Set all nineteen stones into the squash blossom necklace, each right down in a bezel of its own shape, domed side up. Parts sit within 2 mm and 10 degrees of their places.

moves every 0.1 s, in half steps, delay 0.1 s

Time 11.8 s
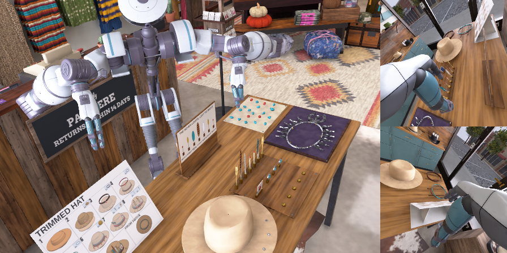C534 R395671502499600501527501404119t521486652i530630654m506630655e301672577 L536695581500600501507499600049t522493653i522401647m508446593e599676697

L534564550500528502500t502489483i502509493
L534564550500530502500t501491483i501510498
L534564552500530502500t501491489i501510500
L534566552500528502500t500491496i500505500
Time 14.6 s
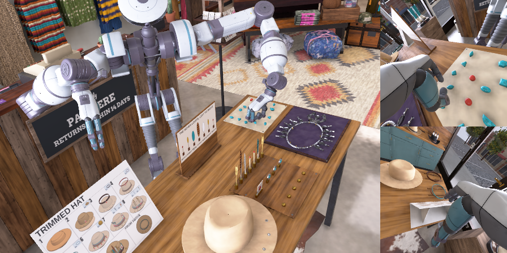C534 R395671502499600501527501404119t521486652i530630654m506630655e301671577 L568762634500600500587500548009t524463633i526421635m508446593e593642734

L497508505
L497510505
L499510506
L499510506
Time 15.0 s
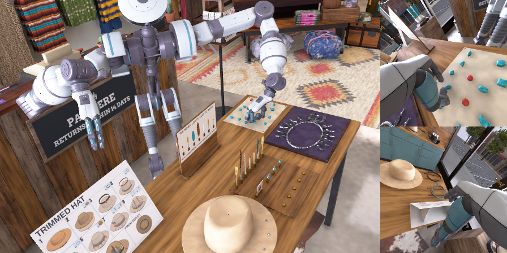C534 R395671502499600501527501404119t521486652i530630654m506630655e301671577 L568763636500600500588500548009t524463633i526421635m508446593e593642734

L498510508
L499510506
L499510504
L500510500
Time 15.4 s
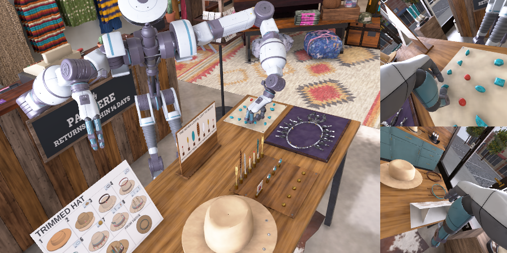C534 R395671502499600501527501404119t521486652i530630654m506630655e301671577 L567765637500600500587500548009t524463633i526421635m508446593e593642734

L500510500
L500510500
L498508500
L498508500
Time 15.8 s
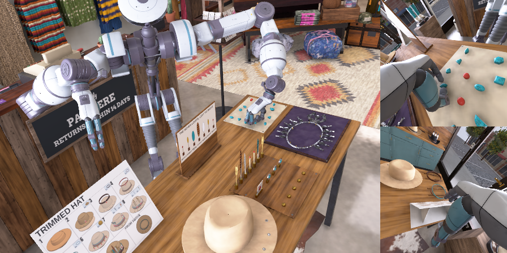C534 R395671502499600501527501404119t521486652i530630654m506630655e301671577 L567768637500600500588500548009t524463633i526421635m508446593e594643733

L500506500
L500498500
hold
hold
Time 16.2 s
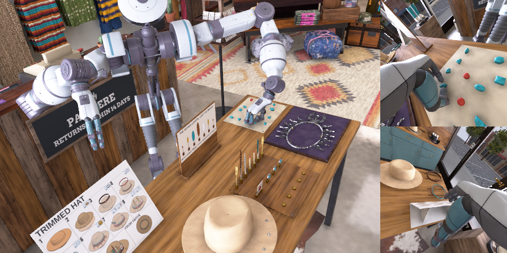C534 R395671502499600501527501404119t521486652i530630654m506630655e301671577 L567768637500600500587500548009t524463633i526421635m508446593e594644733

hold
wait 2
L500496500
L500494500t500499500i500501500
Lt499495500i500505500
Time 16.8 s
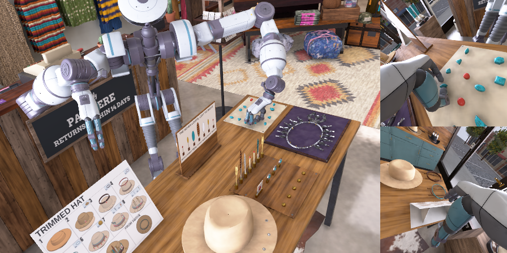C534 R395671502499600501527501404119t521486652i530630654m506630655e301671577 L567767637500600500588500548009t524463633i526421635m508446593e594643733

L500498500
Lt500496500i501505500
Lt500497500i500505500
Li500505500
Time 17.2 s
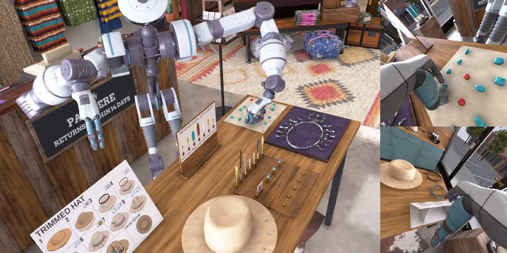C534 R395671502499600501527501404119t521486652i530630654m506630655e301671577 L567767637500600500588500548001t524458633i527427635m508446593e594643733

Lt500497500i500505500
Lt500501500i500501500
Lt501499499i501502499m500500498
Lm500501496
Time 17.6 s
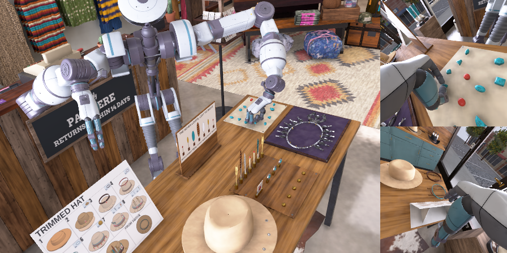C534 R395671502499600501527501404119t521486652i530630654m506630655e301671577 L567767637500600500588500548000t524457633i527430636m508446593e594643733

Lt500497499i500503499
Lt500497499m500500496
Lm500500496
hold
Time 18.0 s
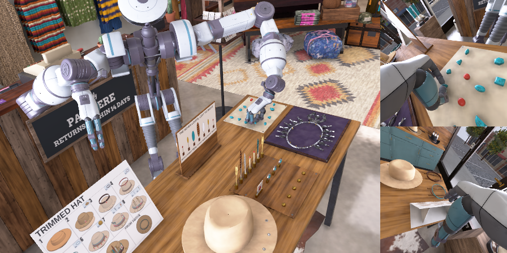C534 R395671502499600501527501404119t521486652i530630654m506630655e301671577 L567767637500600500588500548000t524457633i527430636m508446588e594643733

Lm500499497
L500500500
L500490500
L503476497500496500500
L514456481500486500500
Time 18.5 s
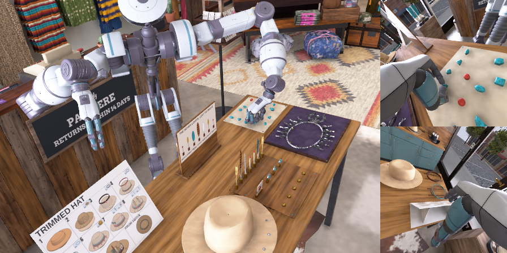C534 R395671502499600501527501404119t521486652i530630654m506630655e301671577 L567766637500600500588500548000t524457633i527430636m508445584e594642733

L531446462500472500500
L551462433500454500500
L571486409500438500500
L580502397500430500500
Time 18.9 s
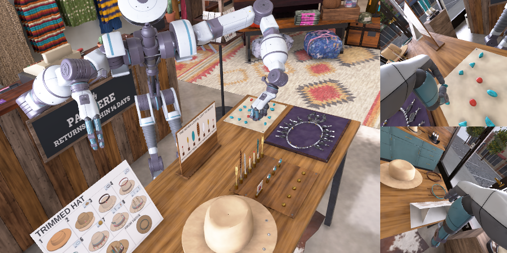C534 R394671502499600501527501404119t521486652i530630654m506630655e301671577 L573757629500600501576500565000t524457633i527430636m508445584e593639735

L580502397498430500500
L572502405498436500500
L565502416497440497500
L555504426497448497500
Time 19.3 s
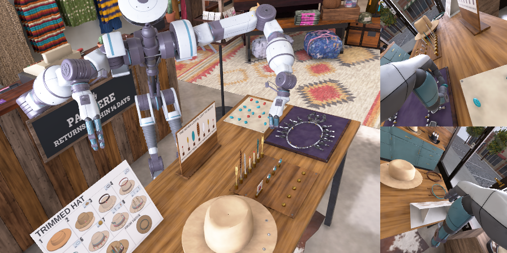C534 R395671502499600501527501404119t521486652i530630654m506630655e301671577 L590757608498600502537499593000t524457633i527430636m509445584e596647728

L546504438497458497500
L534504458498470498500
L516504481
L503502495498496498500
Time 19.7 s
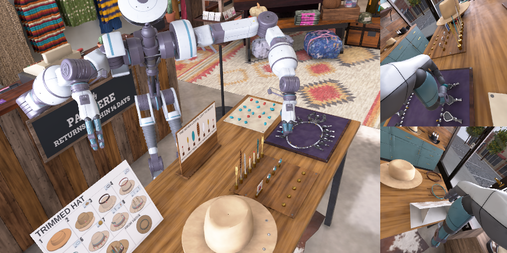C534 R395671502499600501527501404119t521486652i530630654m506630655e301671577 L600758596498600501507499600000t524457633i527430636m508445584e597655723

hold
L500500502
hold
hold
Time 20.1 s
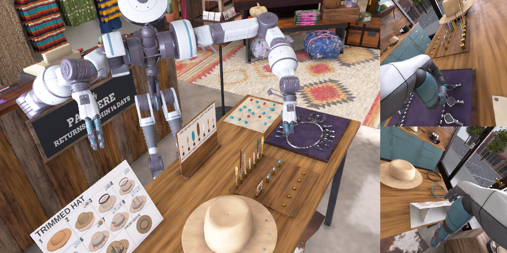C534 R395671502499600501527501404119t521486652i530630654m506630655e301671577 L600758595499600500505500600000t524457633i527430636m508445584e597655723

L500502502
L500502502
hold
hold
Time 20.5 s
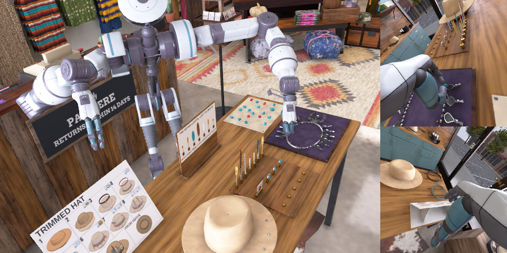C534 R395671502499600501527501404119t521486652i530630654m506630655e301671577 L600758595499600500505500600000t524457633i527430636m508445584e597655723

hold
L494510501498500502500
L487518501497498505500
L485520501497498505500
L492514500497500503500
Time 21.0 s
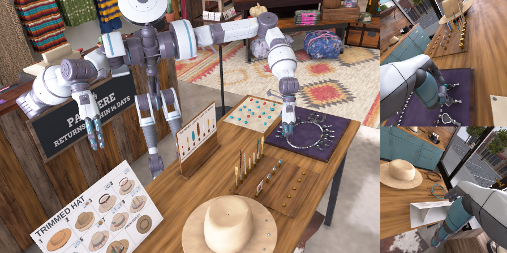C534 R395671502499600501527501404119t521486652i530630654m506630655e301671577 L599760595497600499505501600000t524457633i527430636m508445584e597655723

L496512501
L500510500
L500508500
L500506500
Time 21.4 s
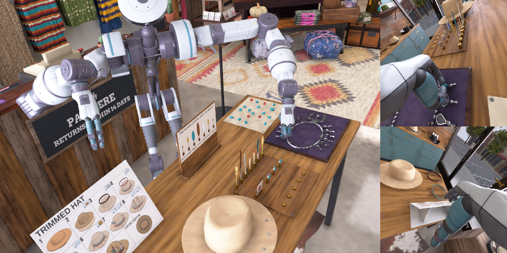C534 R395671502499600501527501404119t521486652i530630654m506630655e301671577 L598763595496600498505502600000t524457633i527430636m508445584e597657723

L500504500
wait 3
Lt500499500i500502499
L500502500t500499500i500500501
Lt500501500i500499500
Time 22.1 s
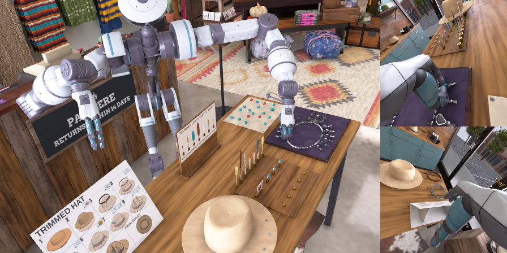C534 R395671502499600501527501404119t521486652i530630654m506630655e301671577 L598764595496600498505502600000t524457633i527430636m508445584e597657722

L500500500
Lt500502500i500498500
L500496500t500502500i500498500
L500488500t500502500i499497500
L497478503t500499500m500500503
L491472523500502500500t500503500i499495500m500501505
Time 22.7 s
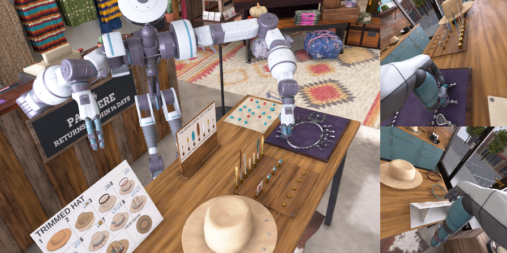C534 R395671502499600501527501404119t521486652i530630654m506630655e301671577 L598762595496600498505502600003t524460633i527427636m508445584e597656723

L482472547500506500500i499495500m500499504
L468482581500512500500m500500503
L456492607500516498500t500501500i500498499m500500503
L451500620502518498500m500501504
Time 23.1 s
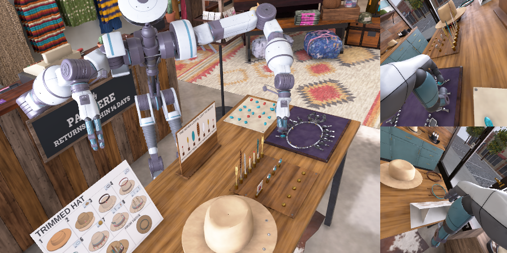C534 R395671502499600501527501404119t521486652i530630654m506630655e301671577 L593757608497600498511503599008t524462633i526422636m509445590e595644728

L451502622502518500500m500500502
L453502621502518500500m500500501
L453502621502516500500
L451502622502516500500
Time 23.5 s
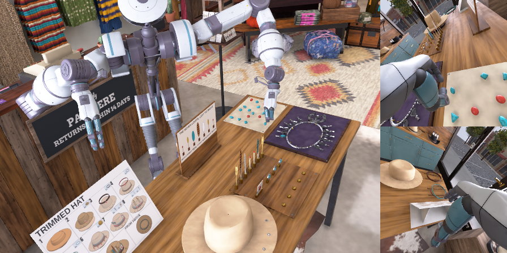C534 R395671502499600501527501404119t521486652i530630654m506630655e301671577 L583757633499600499523502597009t524462633i526421635m509446592e588629740

L450502624502518500500
L453508623502518500500
L454516619502518500500
L461524594502514500500
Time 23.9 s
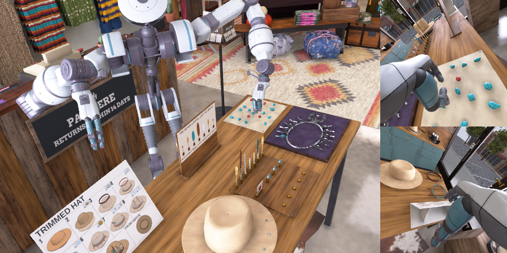C534 R395671502500600501527501404119t521486652i530630654m506630655e301671577 L573758658500600499534501594009t524462633i526421635m509446592e577626760

L473524566502510500500
L486518534
hold
hold
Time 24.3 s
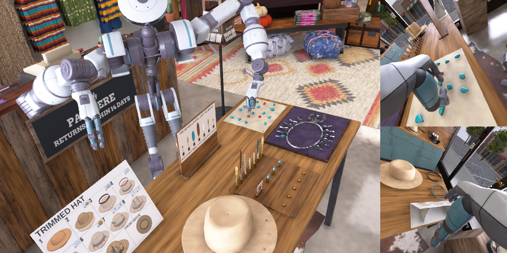C534 R395671502499600501527501404119t521486652i530630654m506630655e301671577 L568762670500600499540501592009t524462633i526421635m509446592e569628771

hold
hold
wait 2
L500498500
hold
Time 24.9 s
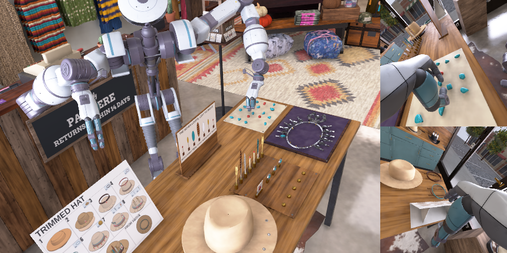C534 R395671502499600501527501404119t521486652i530630654m506630655e301671577 L568762670500600500540500592009t524462633i526421635m509446592e570627771

hold
hold
L493508503
L489516506
L489520506
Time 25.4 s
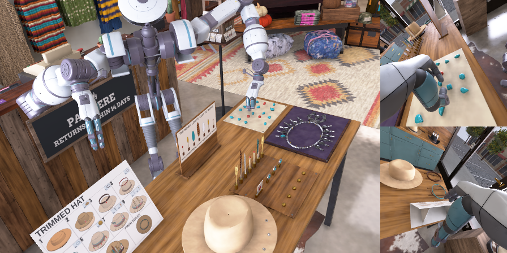C534 R395671502499600501527501404119t521486652i530630654m506630655e301671577 L567762670500600500540500592009t524462633i526421635m509446592e570627771

L493518505t500498500i500501500
L495512503t500495500i500505500
L498508502
L500506500t500496500i500505500
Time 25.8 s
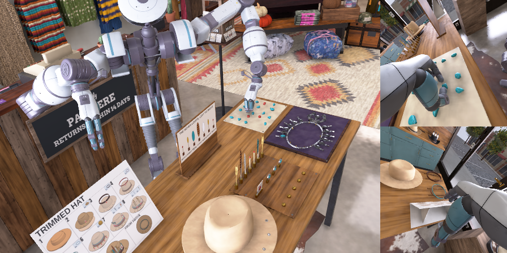C534 R395671502499600501527501404119t521486652i530630654m506630655e301671577 L565766671500600500540500592006t524460633i526423635m509446592e571629770

Li500505500
Lt500497500i500505500
Lt500501499i500501499
L500500500t500499498i500501498m500500497
